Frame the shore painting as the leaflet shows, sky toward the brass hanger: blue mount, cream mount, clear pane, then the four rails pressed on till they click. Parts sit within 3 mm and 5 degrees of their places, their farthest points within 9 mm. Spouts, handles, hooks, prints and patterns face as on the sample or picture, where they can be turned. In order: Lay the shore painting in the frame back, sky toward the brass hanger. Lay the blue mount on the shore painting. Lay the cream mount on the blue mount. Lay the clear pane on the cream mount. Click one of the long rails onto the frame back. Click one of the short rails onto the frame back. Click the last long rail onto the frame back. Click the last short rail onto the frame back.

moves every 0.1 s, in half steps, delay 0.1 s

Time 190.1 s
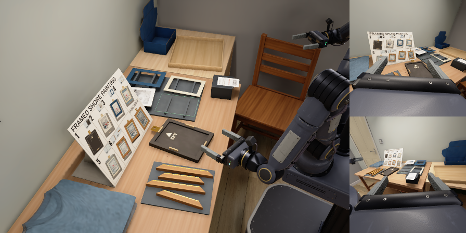C540 R653699631402508481481505598110e710639587 L531707461428507569569502572110e602630430

hold
B503498503
B512491511
R500500502 L500500500 B524483522
B536475533
R497502505 L497500505 B545470541
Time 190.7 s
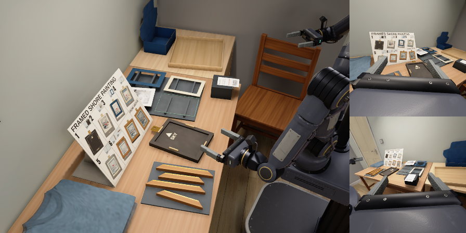C540 R641699639403508475476505597110e701639599 L529706462424507564565502576110e601630437

B550467544
B552466546
B548467544
B542471540
B535476533
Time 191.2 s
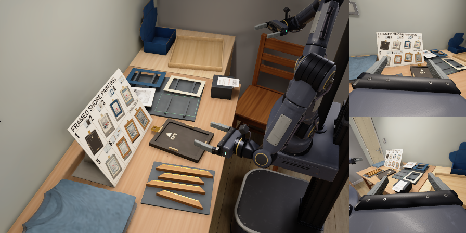C540 R602700663409508459459505591110e671639631 L522706470414507550551502586110e598630455

B524484522
B512492511
hold
hold
hold
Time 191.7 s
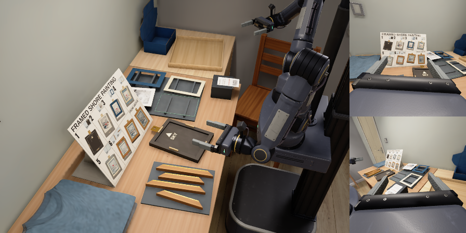C540 R595699665410508456457505590110e662639638 L521706470412507548548502588110e597630459

hold
hold
hold
hold
R476512480508498496470
R448526462518496492500
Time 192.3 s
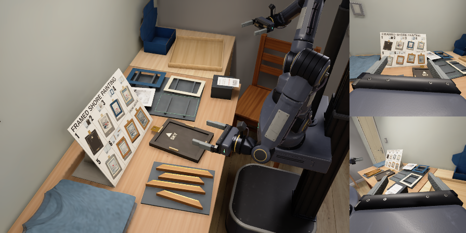C540 R593700665411510456457504590110e661639638 L521706470412507548548502588110e597630459

R426536446524492490500
R416542439530492488500
R408546435534492488500
R406548435538492490500
R408548439540492492500
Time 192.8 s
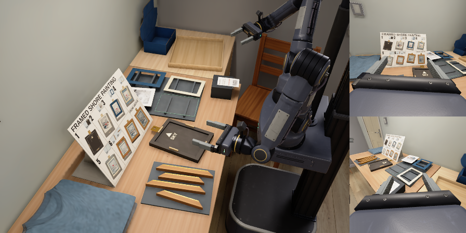C540 R573710651415528455450486586080e655636636 L520707470412507548548502588110e597630459

R406548441542492494500
R404548445542492498500
R400548447542492500500e472534548
R398546449544492502500e464544558
R400540451544494504500e456552562
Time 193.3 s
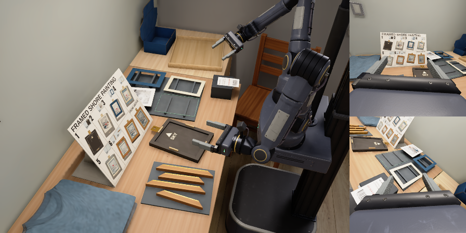C540 R545725635419547464443455568080e648643646 L520707470412507548548502588110e597630459

R402536455542496506500e452572572
R406534457540496508500e453612592
R408532459538498508500e447648598
R410526465536500510500e434652578
R400520467536502514500e408640547
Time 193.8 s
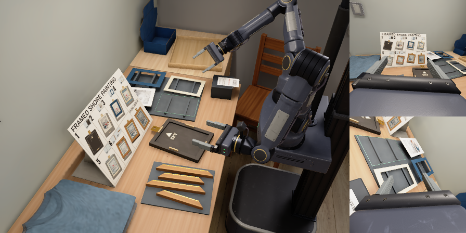C540 R523733624418552477444432548080e633672666 L520707470413507548548502588110e597630459

R394522463538502516500e390620519
R390524459540502516500e374604491
R388524457540504518500
R388524457536506518500
R392524459534508518500
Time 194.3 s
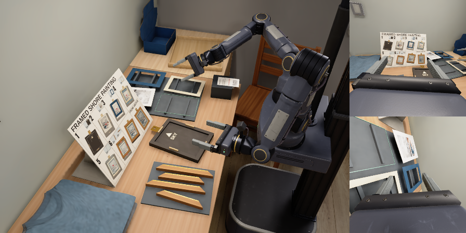C540 R494740614411545496455413521080e603697664 L520707470412507548548502588110e597630459

R404526461530508518500
R422526468524506516500
R450524482516504510500
R472518492
R490510498502502502500
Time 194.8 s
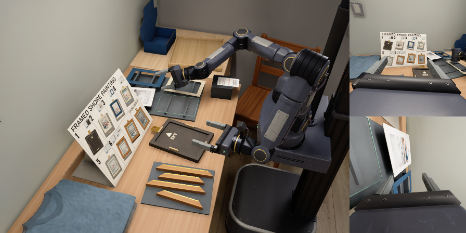C540 R474746606406533509467406503080e585708652 L520707470412507548548502588110e597630459

hold
hold
hold
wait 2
R504498502
hold
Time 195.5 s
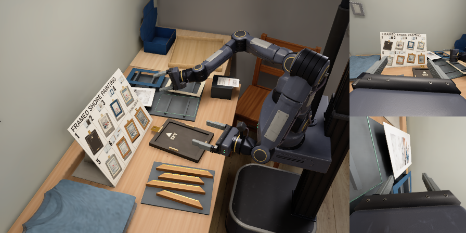C540 R473747606406533509467406503080e585709652 L520707470412507548548502588110e597630459

hold
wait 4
R494508502
R486518504e496524494
R478522506
R474518506
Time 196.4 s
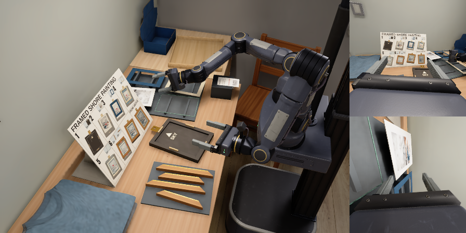C540 R470750607406533509467406503080e584712650 L520707470413507548548502588110e596630459

R474510504
R476504502
R482500502
R490498502
hold
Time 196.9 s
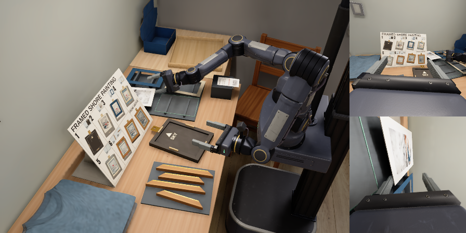C540 R465752607406533509467406503080e581713647 L520707470412507548548502588110e596630459

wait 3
R500498500500500500460 L502498500500500500460
R500498500500500500460 L502498500500500500460
R502498500500500502460 L502498500500500500460
hold
R502498500500500500460
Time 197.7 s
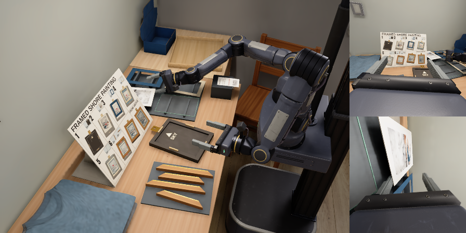C540 R464752607406532509468405503070e581713647 L520707470413507548548502588104e596630459

R502498500500500500460 L502498502500500500460
R502498500500500500460 L502498502500500500460
R502498502500500500460 L502498500500500500467
hold
R502498500
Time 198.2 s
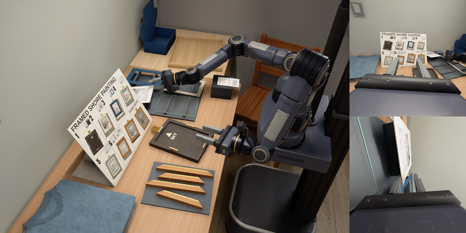C540 R464751607406532509468405503012e581713647 L520707470413507548548502588035e596630459

hold
hold
R504502500 L502500508502502500500
R508486500 L498508538512512492500
R512468502 L496514572524524482500
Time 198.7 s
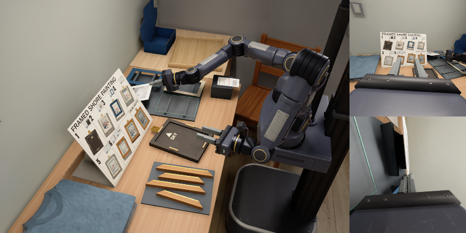C540 R464750607405531509469405504001e581713647 L520707471413507549549500587035e596630458

R516454512 L493520600534536474500
R524448522502496500500 L493524618540542468500
R544454532500490502500 L495526622540544462500
R566464538500484502500e574476560 L499524618536544458500
R590468537500478504500e596480569 L501524616532546454500
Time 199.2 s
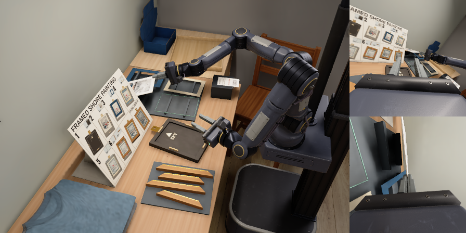C540 R472739612405531505469405502001e591703657 L518713499438507578569458559035e583638452

R606468531500474508500 L503524612528546452500
R616466527500470510500 L505524608524544450500
R618468523498464510500 L507526604522544448500
R620468517496458510500 L509524598516544446500
R618470513496454510500 L509524592512546444500
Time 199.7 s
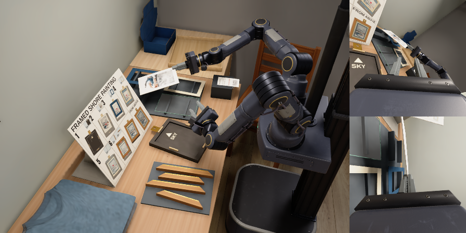C540 R503731620406524475476403494001e625699672 L519721530482505598553416514035e564650453

R614472509496452512500 L507522588506544444500
R608476505494448514500 L507524582502542446500
R602480501492444514500 L510520578498540448500
R592484499492442512500 L510518572496536454500
R574490490490440512500 L512514566496528466500
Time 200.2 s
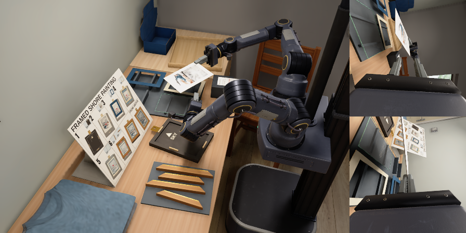C540 R528726621423514438489401491001e649704674 L520726551519502598514401499035e545663466

R554496484488438510500 L512508556496516478500
R526506478488440508500 L510502538498508490500
R504510474488446508500 L508500524
R490512478490462506500 L504500510
R488508484494476502500 L504498502500498500500
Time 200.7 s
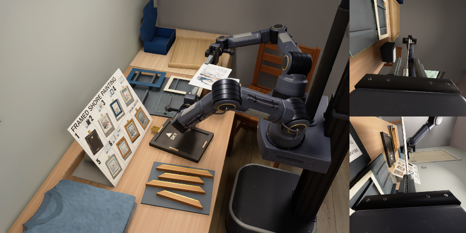C540 R536727617463502407500400499001e634713674 L523728562531500595500400500035e540667473

R494502490
R498500494500496500500
hold
hold
hold
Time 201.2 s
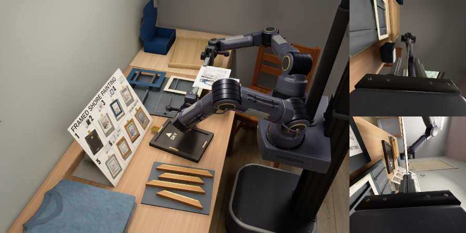C540 R535728616470500405500400500001e630714673 L523728562530500595500400501035e541666473

hold
R502498498 L502498498
R502498496
L502498496
hold
L502498498
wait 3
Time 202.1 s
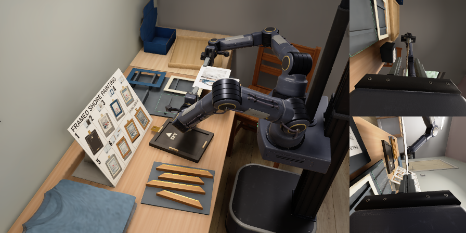C540 R535728615470500405500400500001e630714673 L523728562530500595500400501035e541666472

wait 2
L508498506
L514498514502498500500
L518498524502496500500
L516498532
L516498534
L512498532
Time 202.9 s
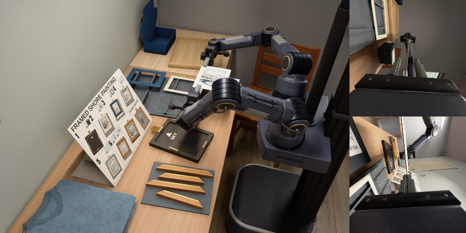C540 R535728615470500405500400500001e630714673 L526728568529500596500400500035e540666475

L508498522
L506498514
hold
hold
hold
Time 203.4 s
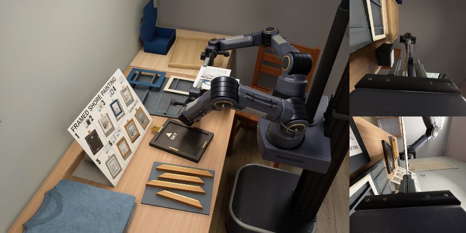C540 R535728615470500405500400500001e630714673 L528728572529500596500400500035e539666477

L502498498500500500465
hold
hold
hold
hold
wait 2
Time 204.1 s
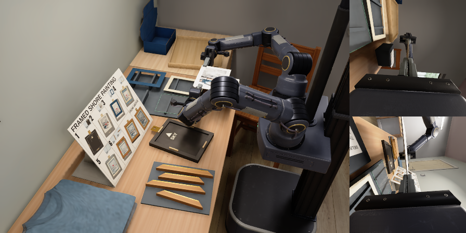C540 R535728615470500405500400500001e630714673 L528727572529500596500400500001e540666477

hold
hold
hold
R502498498500500500534
hold
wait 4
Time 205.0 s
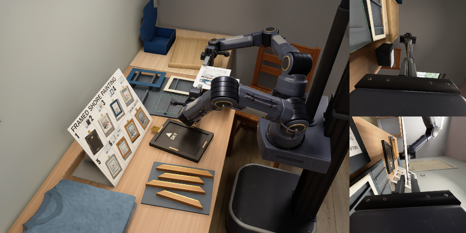C540 R535727615470500405500400500035e630714673 L528727572529500596500400500001e540666477

hold
hold
R504498508 L500500496
R510498526 L498500492
R520494540500502500500 L496500482498492500500
R530486544500504500500 L494502472498482502500
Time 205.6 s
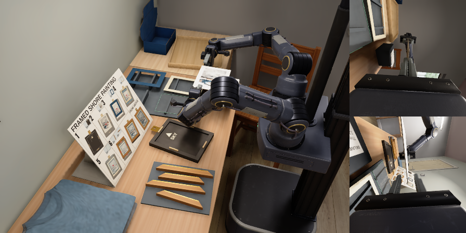C540 R536727619470500405500400500035e632713673 L527728572528500596500400500001e540666475

R542470534500510500500 L490506456494470502500
R556450514500516500500 L486510442492456500500
R572430496500522502500 L482514428490444500500
R580418484500526502500 L481520416488438500500
R586410481500528500500e638434471 L481524404488434498500
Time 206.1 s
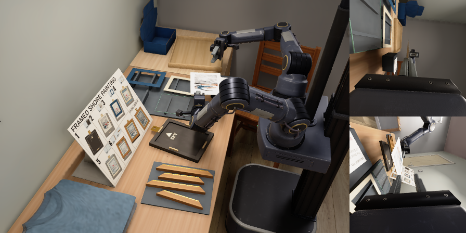C540 R550716624457500410500400500035e657701673 L523731558491507599499400507001e550659462

R586410481500528500500e630440457 L485524398488436496500
R586410481500528500500 L489526388488436494500
R586412483498526500500 L491528382488436494500
R582418484498524500500 L495530378490436494500
R576424486500524502500 L501530376492436492500
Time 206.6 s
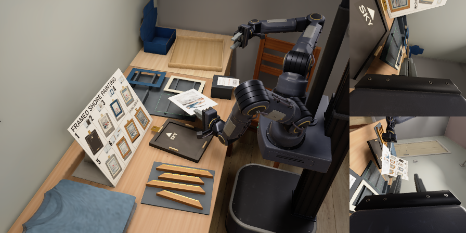C540 R572693619435500424500400500035e691685656 L520738529438519576488402515001e559655452

R562440488500518502500 L505530384494444492500
R542460494498512502500 L507530404494456494500
R522474498498506502500 L504528430496468496500
R510488500 L502524460498480496500
L500514484
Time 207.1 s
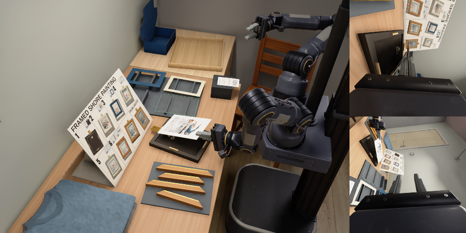C540 R584681617426500433500400500035e704681642 L521746504414527544476404513001e559660446

L502506494500496500500
hold
hold
hold
hold
L500498500
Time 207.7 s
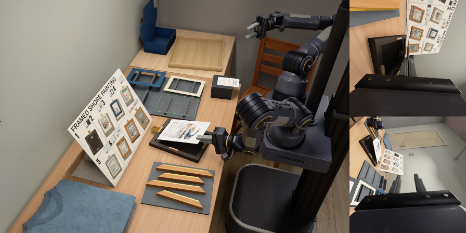C540 R584681617426500432500400500035e704681642 L521747503413528542475404512001e559661445

L498498502
hold
hold
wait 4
L498508502
L494518504
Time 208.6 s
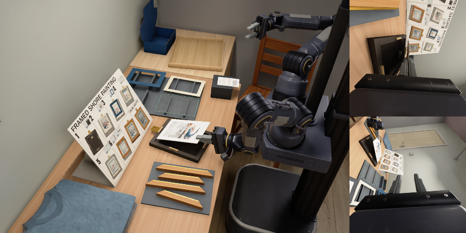C540 R584681617426500432500400500035e704681642 L521747504413528542475404512001e558662446

L492524504502500500500
L492524504
L494520502
L496514502
L496508500
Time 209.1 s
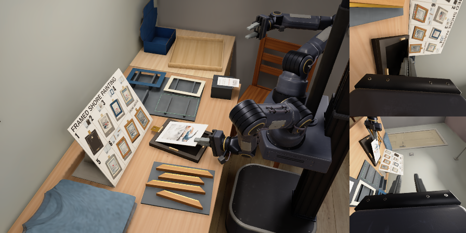C540 R584681617426500432500400500035e704681642 L519753505413527542475404512001e553669445

L498504500
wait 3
L502500500500500500540
L502500500500500500540
L500498500500500500540
L500498500500500500540
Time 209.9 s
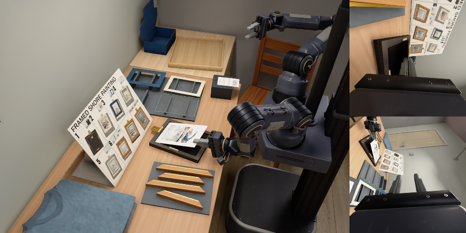C540 R584681617426500432500400500035e704681642 L518754505413528542475404512006e553670445

L502498500500500500540
L502500500500500500538
hold
hold
hold
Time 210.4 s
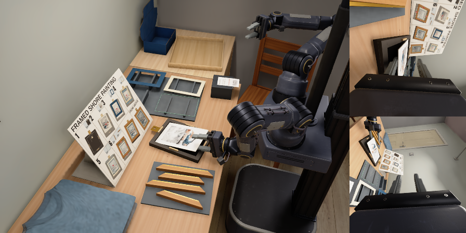C540 R584681617426500432500400500035e704681642 L519754505413528542475404512058e553670445

hold
L498500500498500494500
L496504502492500484500
L494506504486500472500
L494508504482500464500
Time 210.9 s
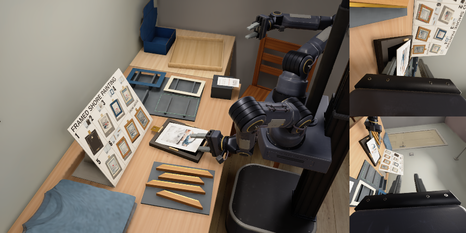C540 R584681617426500432500400500035e704681642 L517755505419543539461410518058e555662449

L494510502480500460500
L496512502480500458500
L496510500480500460500e540432558
L500510502482500464500e530442570
L502508500486500470500e520454572
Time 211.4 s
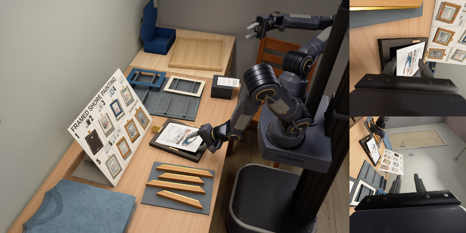C540 R584681617426500432500400500035e704681642 L516758506437571531436430531058e565642465

L504506498488500478500e514468556
L506502494492500484500
L512498492496500490500e512486516
L514490490e518484512
L518480492e528480508
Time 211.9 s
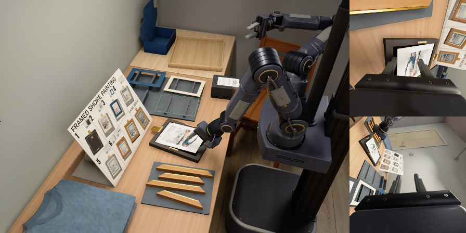C540 R584681618426500432500400500035e704681642 L519757505447581526427441535058e569636473

L518470492e540476500
L516464492e548474498
L512466494
L508474494
L504486498
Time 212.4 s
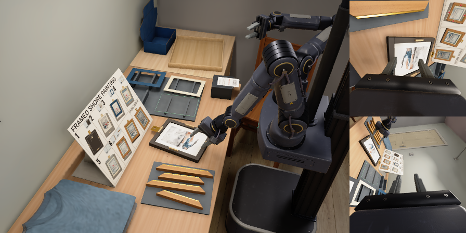C540 R584681618426499432500400500035e704681642 L522750503447581526427441535058e580631472

L502494498
hold
hold
hold
R470514496508500500536 L496468508500502500500
R438532494516498500500 L492434518500506500500
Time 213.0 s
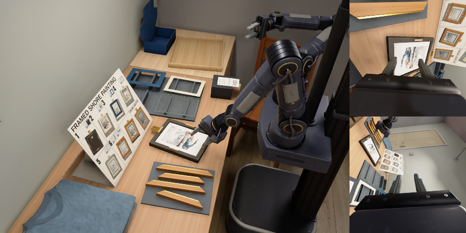C540 R583681618426500432500400500035e702681644 L522749503447581526427441535058e583630471

R416546491522496500500 L488410526500508500500
R404552493524498500500 L488404528498510500500
R396558493526498498500 L490406528500510500500
R396560495526500494500 L492416528500508500500
R410552495524500494500 L494436520500506500500
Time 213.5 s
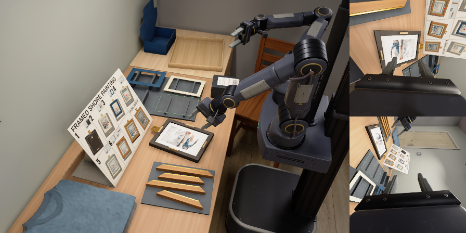C540 R560695616429514431500402480069e676676662 L519726510449581529430441541058e603626466

R436538498518500494500 L496462512
R448532500514500494500 L498472508502502500500
R452530500514502494500 L498474506502504500500
R440538500516502494500 L498462510e512504488
R418554501524500490500 L494442516502506500500e516506482
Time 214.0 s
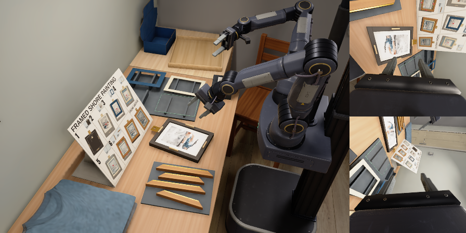C540 R541706616430529435495407464071e658672666 L517715514450581531431441543058e606626465

R402566505530500486500 L494432520502508500500
R400568507532500484500 L494444514
R400570509536500484500 L498466508500502500500
R402572513538500484500
R402570517542500484500 L502496500
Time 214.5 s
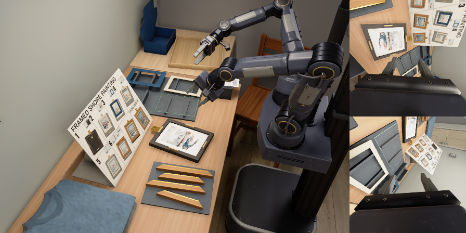C540 R517723618435553445485420442071e625665661 L516703517452581533433441545058e609627463

R402572523544500482500
R402568527548500484500
R402566533552500486500
R398562537556500490500e380520419
R396556541556500492500
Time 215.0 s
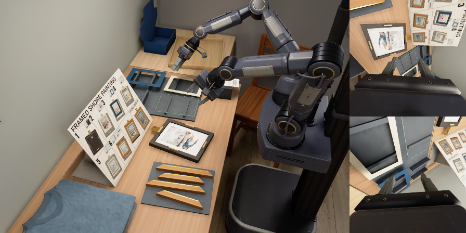C540 R491741625445578472477453414071e592665644 L516703517452581533433441545058e609628463

R398550543556500494500
R408538541552500498500
R426528534544500500500
R452518524530500500500
R474510514518500500500
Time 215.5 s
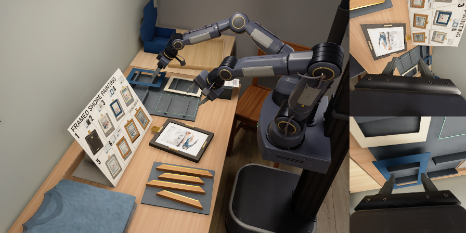C540 R467751634447585508477495403071e571677625 L516703517452581533433441545058e609628463

R492506508
hold
hold
hold
hold
hold
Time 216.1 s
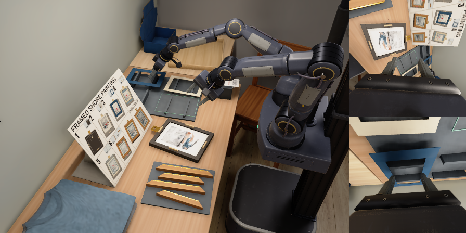C540 R465752636447584512477500403071e570678623 L516703517452581533433441545058e609628463

R502498502
hold
L504498502
hold
hold
R496512502
